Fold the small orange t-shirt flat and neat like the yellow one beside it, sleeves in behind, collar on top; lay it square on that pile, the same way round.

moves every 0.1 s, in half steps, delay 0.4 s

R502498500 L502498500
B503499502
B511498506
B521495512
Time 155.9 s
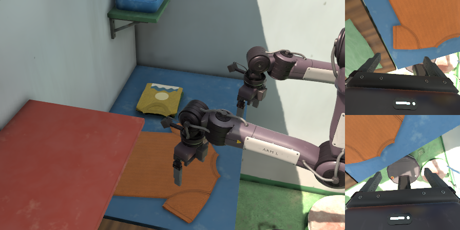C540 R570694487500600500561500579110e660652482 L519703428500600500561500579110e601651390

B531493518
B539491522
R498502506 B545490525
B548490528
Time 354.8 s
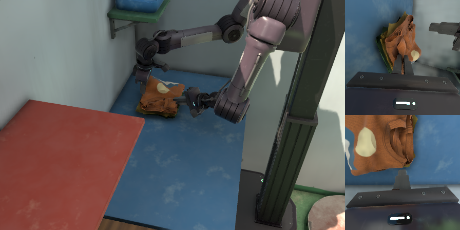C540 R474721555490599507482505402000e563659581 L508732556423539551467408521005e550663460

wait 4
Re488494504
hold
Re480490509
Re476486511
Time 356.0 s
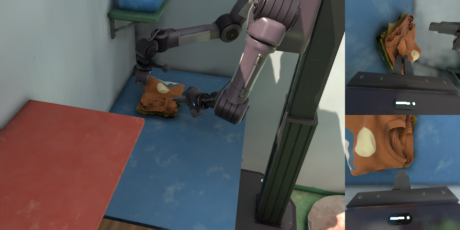C540 R474721555490599507482505402000e561658582 L508732556423539551467408521005e550664460

R502498502500510500540
R502498502500516500534
R502498502500520500500
R502498504498522500500
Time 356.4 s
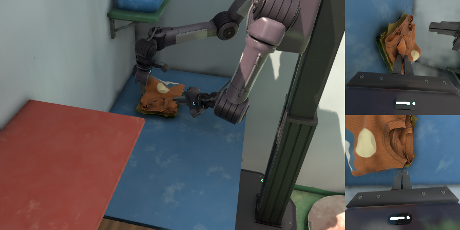C540 R474721555491599508479506402016e559657583 L508732556423539551467408521005e550664460

R502496504498524498500
R502496504500528498500
R502498504500530498500
R504498504500532498500
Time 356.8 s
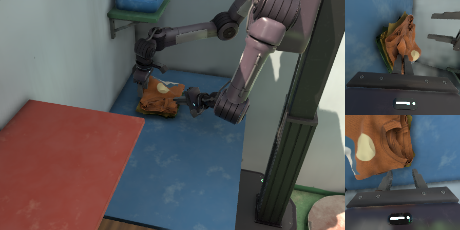C540 R474721555493599508466505406050e559657582 L508732556423539551467408521005e550664460

R504498504500534500500
R502498504500534500500
R502498506500536498500
R502498506500536498500
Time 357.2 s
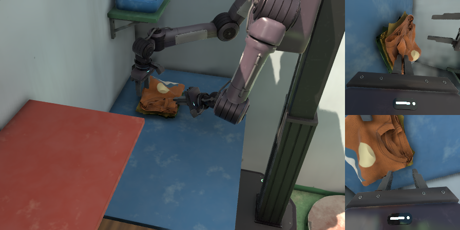C540 R474721556497600509445506417050e559657581 L508732556423539551467408521005e550664460

R502498504500536498500
R502498504500538498500
R502498506500538498500
R502500506500538498500
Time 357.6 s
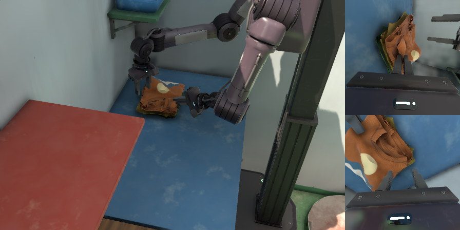C540 R474721557500600509427506432050e559657579 L508732556423539551467408521005e550664460

R502500504500536498500
R502500504500534498500
R504500504500534500500
R504502506500534500500
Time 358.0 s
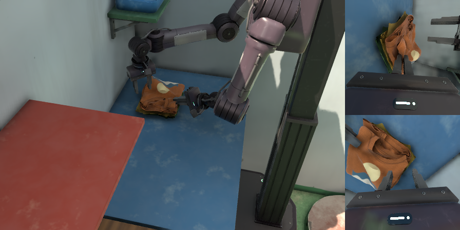C540 R474721559505600508409508460050e558656578 L508732556423539551467408521005e550664460

R504502506500532498500
R502500504500528498500
R502500504500526498500
R502500504500524498500
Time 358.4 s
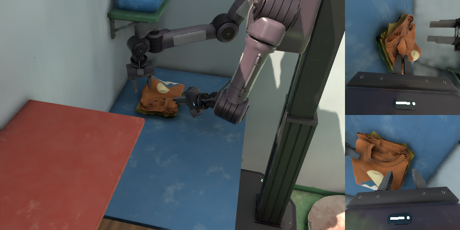C540 R474722559507600506401508485050e558656576 L508732556423539551467408521005e550664460

R502500502500520500500
R502500502500518500500
R504500502500514500500
R502498502500510500500e490494506
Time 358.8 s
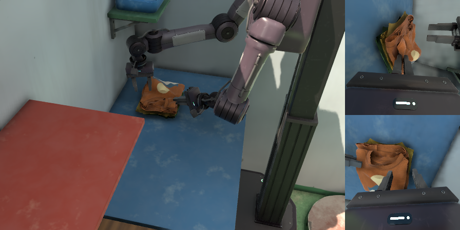C540 R474722560511599504401510506050e557655576 L508732556423539551467408521005e550664460

R502498500500506500500
hold
hold
hold
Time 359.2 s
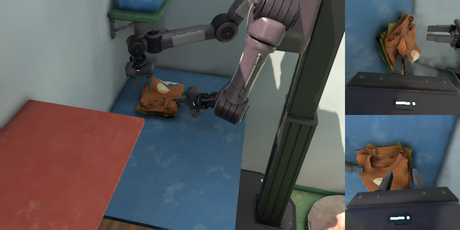C540 R474722561511599503402510517050e556655576 L508732556423539551467408521005e550664460

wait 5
R502504504498502498490
R502508506498502496500
R502514510496500494500
R502518512496500494500
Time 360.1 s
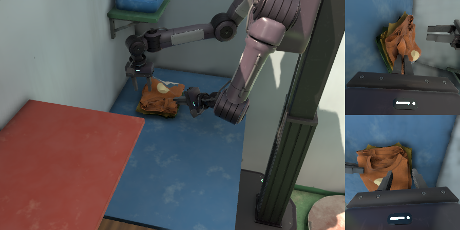C540 R474722561511599503402510518050e556655576 L508732556423539551467408521005e550664460

R502520512496500494500
R502518510496500496500
R504518508
R504516508
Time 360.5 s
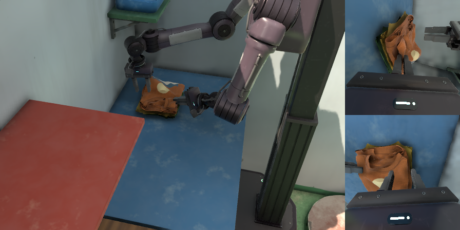C540 R474726563515599500403515518040e553653576 L508732556423539551467408521005e550664460

R506514508
R506514506
R506514504
R504512504
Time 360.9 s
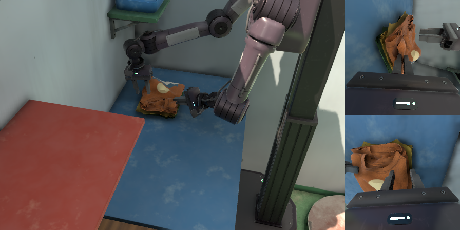C540 R474730564517598498403517518040e551651577 L508732556423539551467408521005e550664460

R504508504
R504504502
hold
R504498500
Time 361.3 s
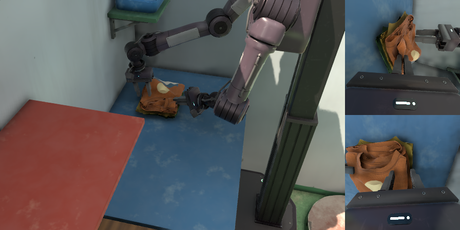C540 R475734565517598499403517518040e550651578 L508732556423539551467408521005e550664460

hold
hold
hold
R502498500500500502496
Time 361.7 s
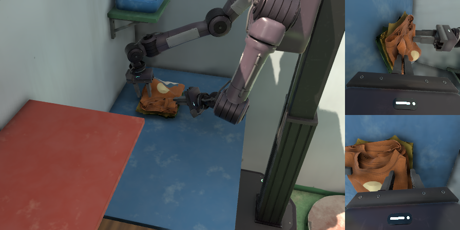C540 R475734566517598499403517518040e550651578 L508732556423539551467408521005e550664460

R502500500500500506500
R502502500502500510500
R504504500503500514500
R502504500501500516500
R502504500501500516500
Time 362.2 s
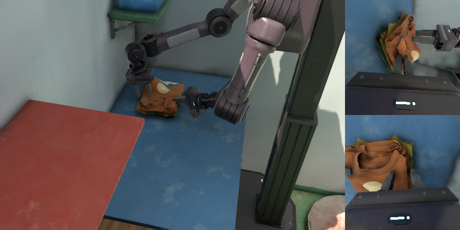C540 R475735566515599499403515518040e552652578 L508732556423539551467408521005e550664460

R500502498503500516500
R502502498503500514500
R502502498500500512500
hold
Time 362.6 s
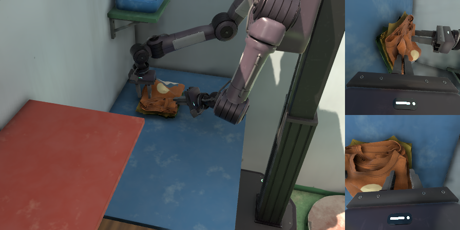C540 R475736565504600500402504518036e559657579 L508732556423539551467408521005e550664460

R502500500500500504500
hold
hold
hold
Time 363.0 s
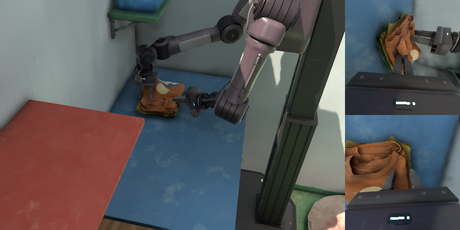C540 R475736565496600501402496518036e563659581 L508732556423539551467408521005e550664460

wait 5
R504498498500500500488
R506498498
R506498500
R506498500
hold
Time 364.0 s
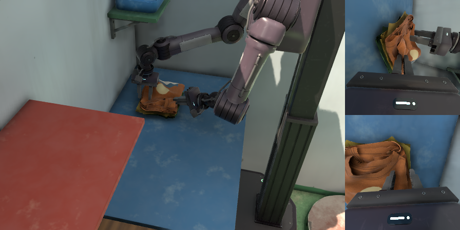C540 R475736565495600501402495518036e564660581 L508732556423539551467408521005e550664460

hold
hold
hold
hold
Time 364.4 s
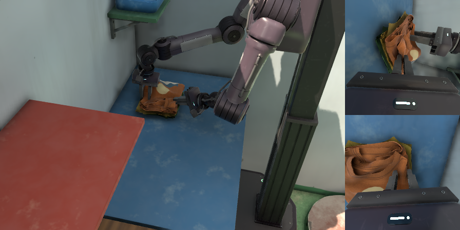C540 R476736565495600501402495518024e565660581 L508732556423539551467408521005e550664460

hold
R504498500500500500490
R506498500
R508500500
hold
R504498500500500500497
R504498500
hold
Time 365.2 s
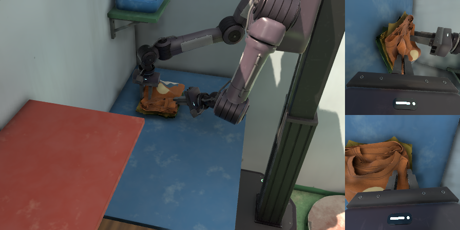C540 R476736565495600501402495518017e565660581 L508732556423539551467408521005e550664460

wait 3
R504498500500500500494
R504498500500500500494
R506500500500500500494
hold
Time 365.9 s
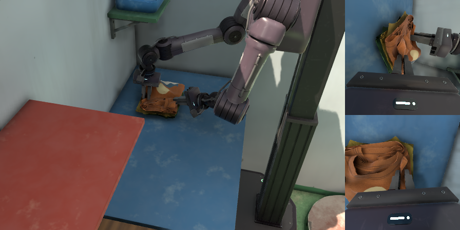C540 R477736565495600501402495518011e566661581 L508732556423539551467408521005e550664460

hold
R502498500
hold
hold
hold
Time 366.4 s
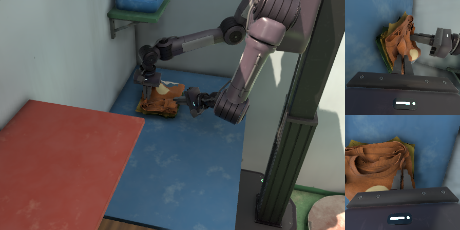C540 R478736565496600501402495518004e566661581 L508732556423539551467408521005e550664460

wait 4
R502496500498500498500
R500492500498500496500
R496490500498502492500
R496488498498502488500
R494486496496500490500
R496488496496500490500
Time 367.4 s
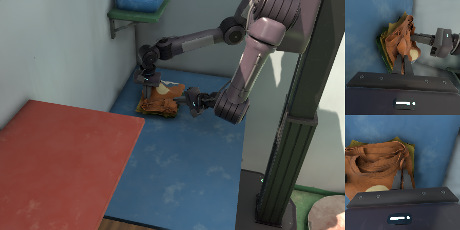C540 R477736565497600500402497518004e566661581 L508732556423539551467408521005e550664460

R496492496496500492500
R498494496496500492500
R498496494496500494500
R496496492496500494500
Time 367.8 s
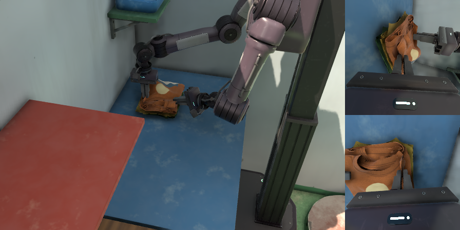C540 R476734564505600497402506519004e560657578 L508732556423539551467408521005e550664460

R498496492496500494500
R498494490496500494500
R500496490496500494500
R498496490
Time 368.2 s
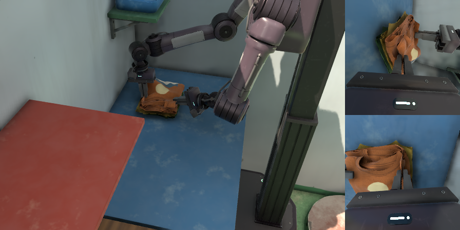C540 R475733563510599494402511519004e556655577 L508732556423539551467408521005e550664460

R498498492498500496500
R500496492
R500496494498502498500
R502498496
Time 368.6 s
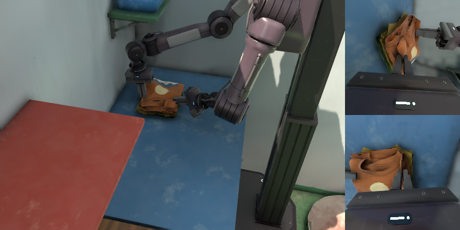C540 R474733561515598491403516518004e552652576 L508732556423539551467408521005e550664460

hold
hold
hold
hold
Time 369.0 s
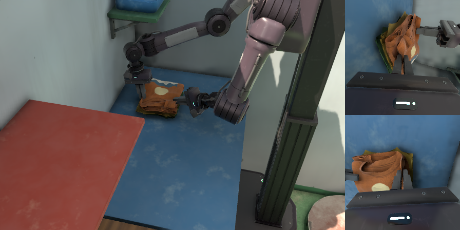C540 R473732559517598490404519519004e549649575 L508732556423539551467408521005e550664460

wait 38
R502498500 L502498498
R500498498498500500500
R500498496 L502500496
R500498496498500500500 L500500494
R498498496498500500500 L500500492
R498498494496500500500 L500498494
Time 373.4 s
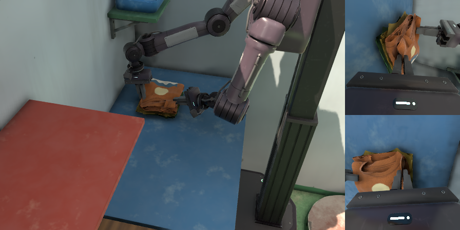C540 R473733559517598490404519519004e549649575 L508732556423539551467408521005e550664460

R498498494 L502500494
R498498496498500500500 L502500494
R500498498498500500500
R502498498498500500490 L502498498
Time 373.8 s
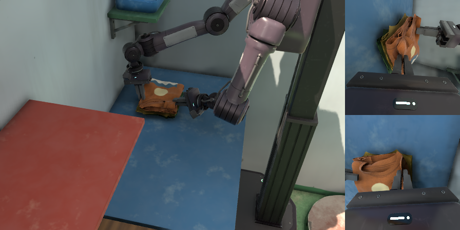C540 R472733558518598488404520518004e547647575 L508732554423539551467408521005e550664459

L502498498
R502496500500500500500
hold
hold
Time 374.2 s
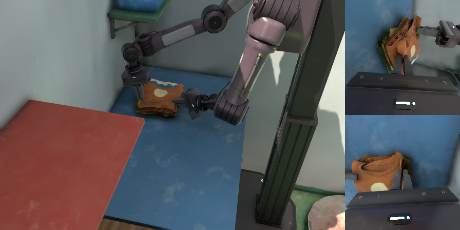C540 R472733557518597486404520518004e545646575 L507733553423539551467408521005e550664458

hold
hold
hold
hold
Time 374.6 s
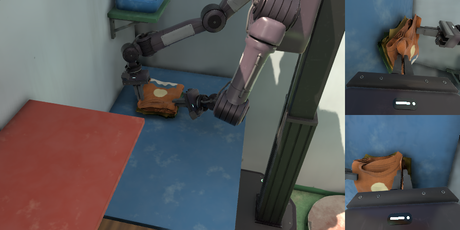C540 R472733557518597486404521518004e545645575 L507733553423539551467408521005e550663458

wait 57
R504496500 L504496500498502502500
R504492502 L504492500498504506500
R504488502498500500500 L502488502496504508500
R502486502 L502486502496504512500
R504484502498502500500 L502482502497506514500
R504482502498502502500 L504482502495506516500
R504484502498500502500 L502482502495504516500
R504486504498500500500e496496508 L504484504496504512500
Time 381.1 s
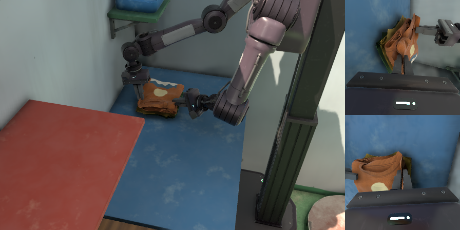C540 R472731557518597485404521517004e546646575 L507731553423536552472407524005e549663458

R502488504 L502488502496504510500
R502492502498500500500 L502492502498504506500
hold
R502500500 L502502500
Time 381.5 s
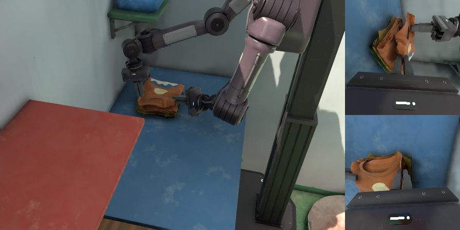C540 R472729557518597484404520518004e548648575 L507728553421530554483405527005e549664458

R502504500 L504506498502498498500
R502508500502500500500 L504510500504498496500
R502510500 L502512500504498496500
R502512500502500500500 L502514500504498496500
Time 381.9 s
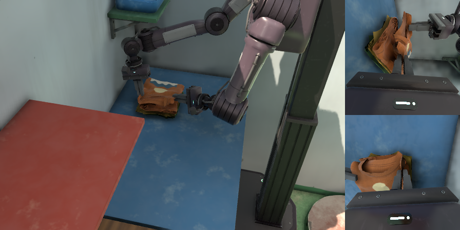C540 R472727558518597483404521518004e548648575 L507726554421527555488405529005e549663458

R502512500 L502516498504500494500e496500506
R502510500502500500500 L504514500504500494500
R502510500 L502512500502498496500
R502508502502500502500 L502510500502498496500
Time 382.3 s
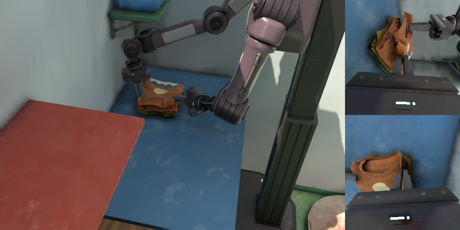C540 R472730558518597484404521518004e546646576 L507729554421527554485405526005e551664460

R504504502 L504508500
R504502500 L504506500502500498500
hold
hold
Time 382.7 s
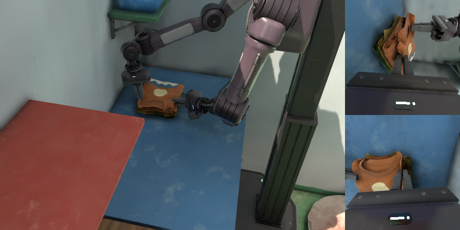C540 R471732558519597485404521518004e544644576 L507732554421529554482405524005e551664461

hold
hold
R504498502502500500500 L504498498500498500500
R504498502502500498500 L504498498502494500500
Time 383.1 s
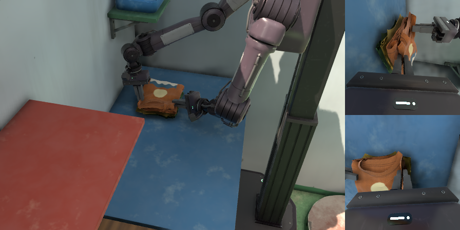C540 R471734558518597486404520518004e544644576 L507733554421530554480405523005e551664461

R504498502502500498500 L504500500502488498500
R506498502502498498500 L504500498502484498500
R508498504502498498500 L506500498502484498500
R506498504504500498500 L506500498502484498500
L504498498500486498500
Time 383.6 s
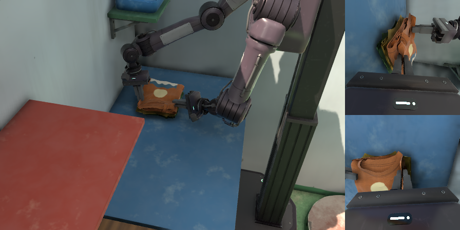C540 R471734558519597487404521518004e542642576 L507733553419530551478405521005e553665463

L504500498500490498500
hold
hold
hold
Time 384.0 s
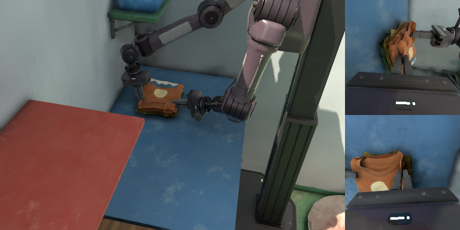C540 R472734558521597489404523518004e541641576 L508733553415531542474405517005e557667466

hold
L504498500500500500512
hold
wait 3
R506498502
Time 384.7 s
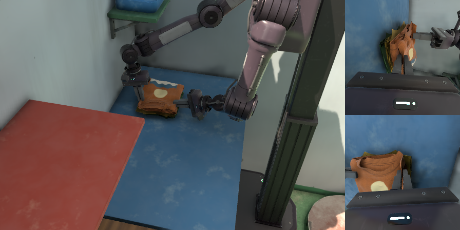C540 R472734558521597489404523518004e541641576 L508734553414531540473405516005e559667468

hold
hold
L502498500
L504498498
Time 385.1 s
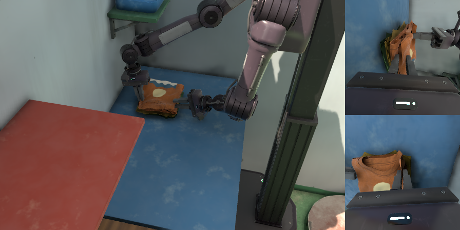C540 R472734558521597489404522518004e541641576 L508734553414531540473405516017e559667468

L508498498
L514498495
L516498495
L516498493e498500498
L518496493
L518494493
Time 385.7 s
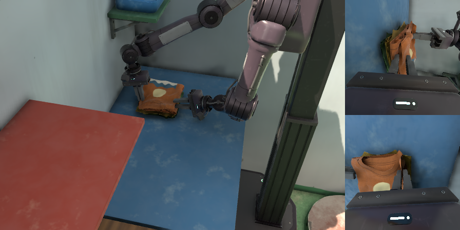C540 R472734559521597489404522518004e541641576 L509733552414531540473405516017e559667468

L522492491e516502489
L522490491e519502485
L522490493e516502487
L516490495e514500491
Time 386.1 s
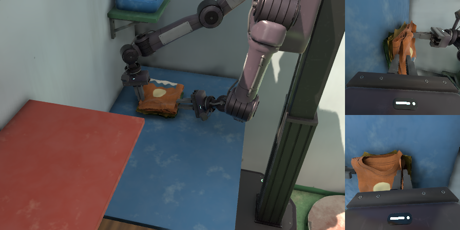C540 R472734559521597489404522518004e541641576 L512733551414531540473405516017e560667467

L510494496e510500494
R504496500 L504498498
hold
hold
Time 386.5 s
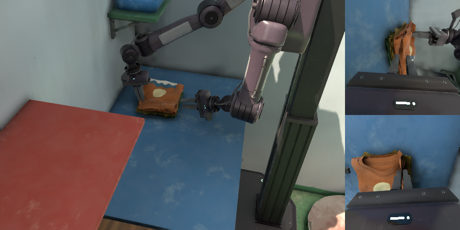C540 R472734558521597489404522518004e541641576 L516731550414531540473405516017e563667464

hold
hold
hold
R506496500
R510496500
